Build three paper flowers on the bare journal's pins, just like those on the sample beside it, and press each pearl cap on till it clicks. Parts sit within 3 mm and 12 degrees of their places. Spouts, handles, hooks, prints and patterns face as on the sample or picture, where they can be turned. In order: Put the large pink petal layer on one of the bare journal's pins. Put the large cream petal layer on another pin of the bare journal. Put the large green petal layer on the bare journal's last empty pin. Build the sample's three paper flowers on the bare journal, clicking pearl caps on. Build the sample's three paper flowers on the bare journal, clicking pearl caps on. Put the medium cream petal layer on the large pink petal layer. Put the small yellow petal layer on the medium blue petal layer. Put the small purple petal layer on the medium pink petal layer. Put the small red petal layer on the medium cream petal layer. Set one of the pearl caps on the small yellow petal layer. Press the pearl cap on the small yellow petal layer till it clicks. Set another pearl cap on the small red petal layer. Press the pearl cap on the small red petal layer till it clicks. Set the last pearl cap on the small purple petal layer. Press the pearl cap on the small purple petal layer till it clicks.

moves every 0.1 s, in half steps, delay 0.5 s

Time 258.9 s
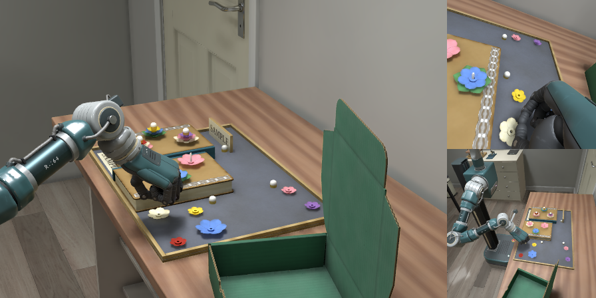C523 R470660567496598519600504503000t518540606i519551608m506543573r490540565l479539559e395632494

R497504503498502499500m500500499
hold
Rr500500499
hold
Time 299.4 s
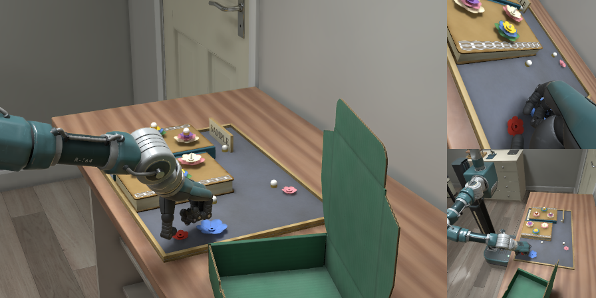C523 R481666548499600499552501586018t517524606i517570607m506544574r490540566l478540559e407590485

hold
Rt500503500i500498500
Rt500501500i500499500
Rt500501500m500500498r500500498l501500499
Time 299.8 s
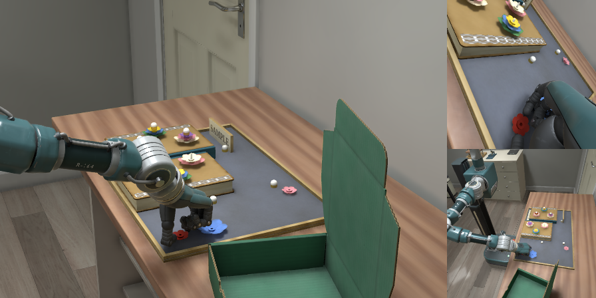C523 R481670548499600499552501586018t517524606i517570607m506544574r490540566l478540559e408590485

Rt500503500i500497501m500499500r499500500l501500500
Rt499500500i500499500m500500499r500500499
Rt500501500i500499500m500500501r500500501
Ri500499500
Rm500500499r500500499l500500499
Rt500501500m500500501r500500501l500500501
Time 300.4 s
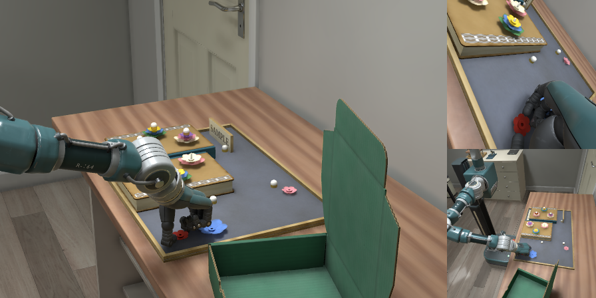C523 R481670548499600499552501586016t517525606i517569607m506544573r490540565l479540559e408590485

Rm500500499r500500499l500499500
Ri500499500l500500499
Rm500500498r500501498
Rt500501499
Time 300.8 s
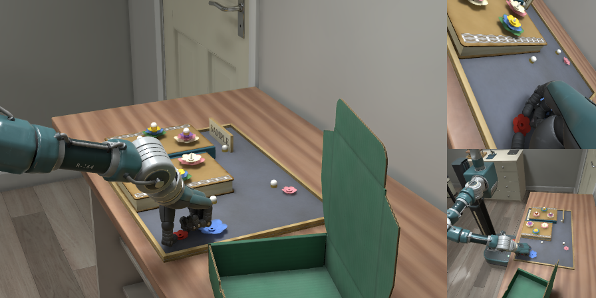C523 R481670548499600499552501586014t517526606i517567608m506543574r490540566l479539559e408590485

R497500501i500499499r500500499
Rt500501500m500500499r500500499l501500499
R497498501
R497496501i500499500
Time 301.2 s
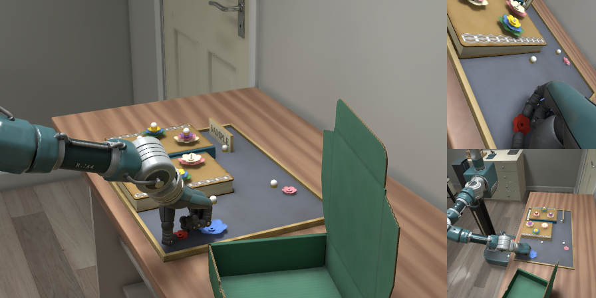C523 R481670548499600499552501586013t517527606i517567608m506543573r490540565l479539559e408590485

R497490501
R497486501
R497478501t500501500
R497474501
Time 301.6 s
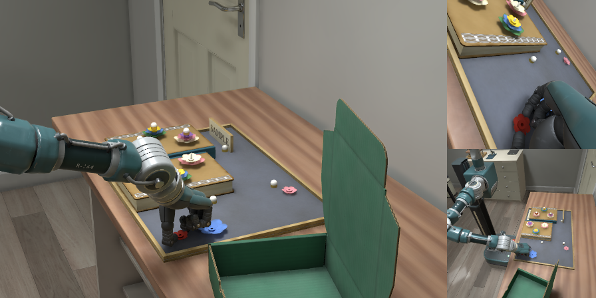C523 R481670548499600499552501586012t517528606i517566607m506543572r490540564l479539557e408590485

R497470501
R499472502m500500501l500500501
R497482503r500500501
hold
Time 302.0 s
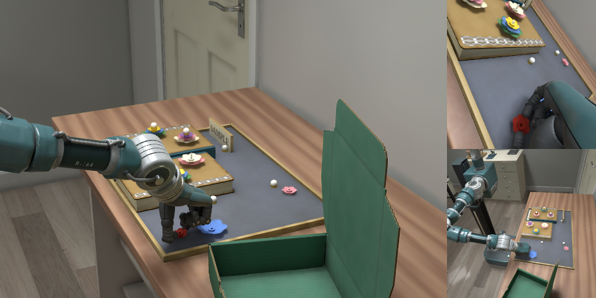C523 R481668548499600499552501586012t517528606i517565607m506543571r490541563l479539557e408590485

hold
Rm500500501
R498498504
R499496517500502500500
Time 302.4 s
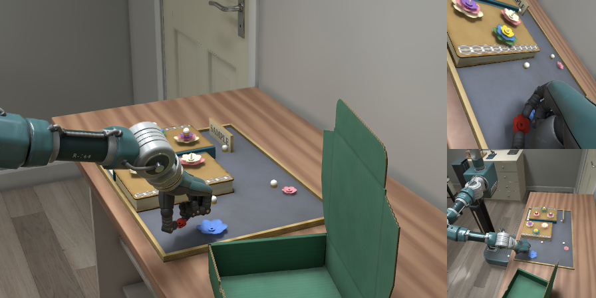C523 R481663548499600499552501586011t517528607i517565607m506543572r490541563l479539557e406589484

R501492533500506500500
R500486559499512502500
R501480579499518502500
R500476594498524504500r500500501l500500501
R502474601498528504500
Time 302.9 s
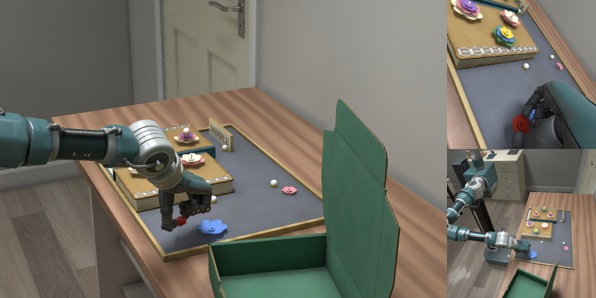C523 R481663548499600499552501586011t517528607i517565607m506543573r490541564l479539558e406589484

R503474604498530504500
R503474604499530502500e577498544
R501476603499530502500e582492553
R502476606499530502500
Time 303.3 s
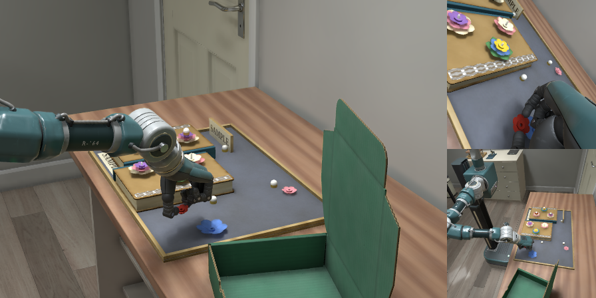C523 R481660558498600499558502581011t517528607i517565607m506543573r490541564l479539558e411590486

R502480606498530504500
R501482603498528504500
R501490592499526502500
R499496578499520502500
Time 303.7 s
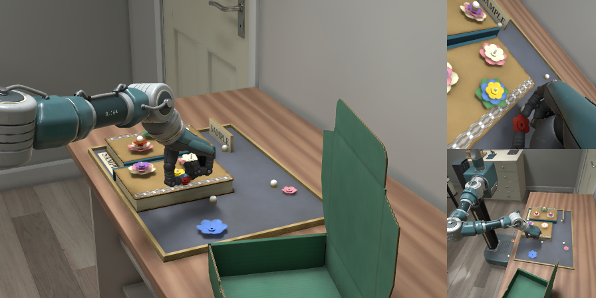C523 R482655579495600498573505568011t517528607i517565607m506543573r490541565l479539559e424591494

R498502554499512502500
R498504530500506500500
R499504513
R498502506
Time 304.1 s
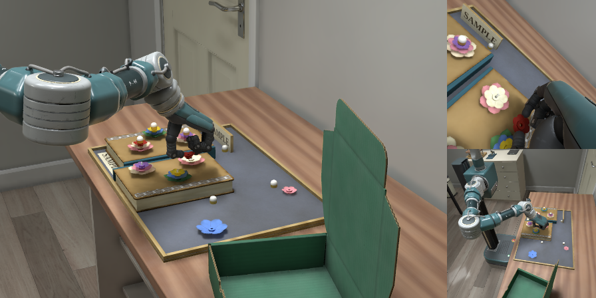C523 R483651600493600498585507552011t517528607i517565607m506543573r490541565l479539559e442589509

R497500503500500500500
R497500501
hold
hold
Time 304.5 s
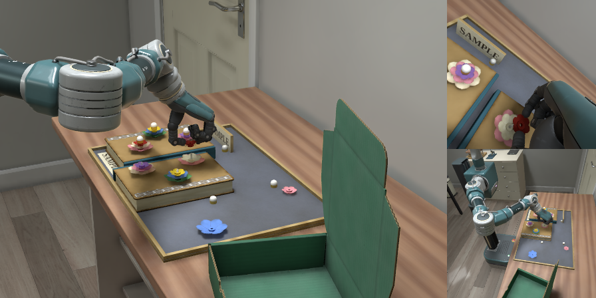C523 R483651612492600498590508543011t517528607i517565607m506543573r490541565l479539559e450590521

R498506499e500494500
R496512498e499496497
R496514500e500502500
R496514500
R499508502
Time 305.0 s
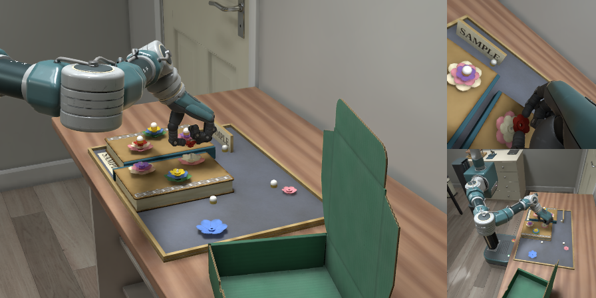C523 R483652613492600498590508543011t517528607i517565607m506543573r490541565l479539559e450590521

R500506500
R500506500
R497506501
R497506501
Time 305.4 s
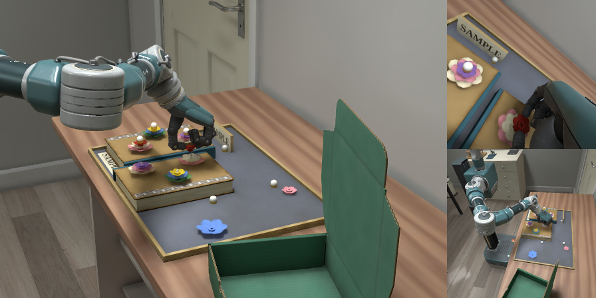C523 R483654612492600498590508543011t517528607i517565607m506543573r490541565l479539559e450590521

R497504501
R497502501
hold
hold
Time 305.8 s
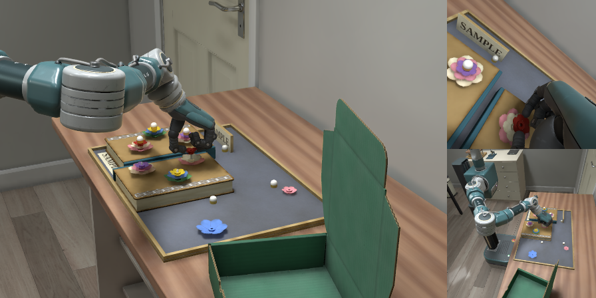C523 R483656612492600498590508543011t517528607i517565607m506543573r490541565l479539559e450591521

R497504501
R497506501
R497508501
Rt500499500i500501500
R497502501t500498500i500502500
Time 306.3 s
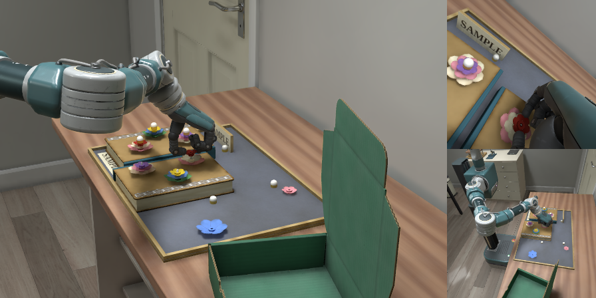C523 R483657612492600498590508543011t517528607i517565607m506543573r490541565l479539559e450591522

R497500501t500499500i500501500
Rt500499500
Rt500498500i500502500
hold
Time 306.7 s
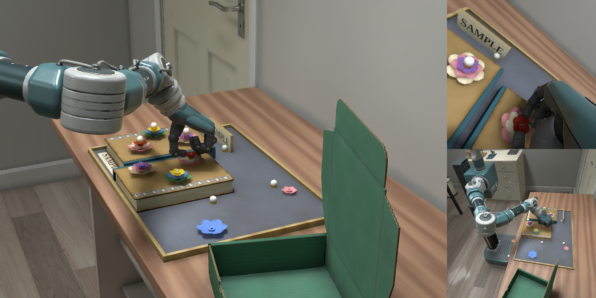C523 R483658612492600498590508543011t517528607i517565607m506543573r490541565l479539559e450592522

Rt500498500
Rm500500501
Rr500500501
hold
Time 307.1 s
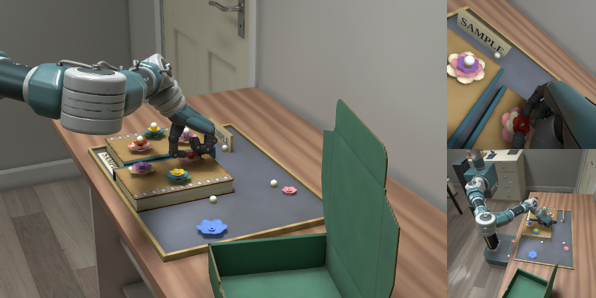C523 R483658612492600498590508543013t517527607i517567607m506543573r490541565l479539559e450592522

Rl500500501
hold
hold
hold
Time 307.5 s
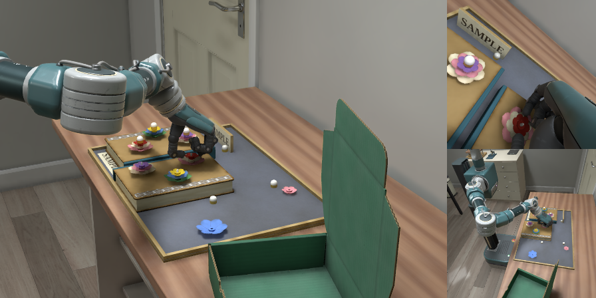C523 R483658612492600498590508543016t517525606i517569607m506543573r490541565l479539559e450592522

hold
hold
Rm500500501
hold
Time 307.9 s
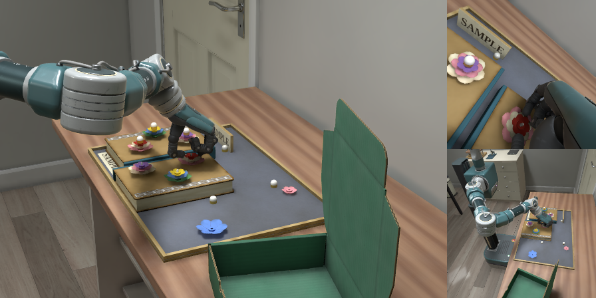C523 R483658612492600498590508543016t517525606i517569607m506543574r490541566l478539560e450592522

hold
hold
hold
hold
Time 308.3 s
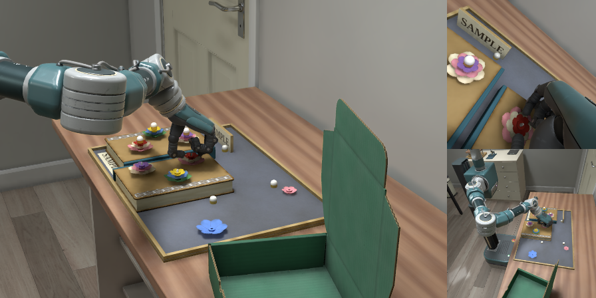C523 R483658612492600498590508543016t517525606i517569607m506543574r490541566l478539560e450592522

R501488494
R504476482501500498500t500503500i500497500
R516476454502502496500t500502499i500498499m500500499
R526488424501502494500t501509497i501492497m500500497r500500498l501500498
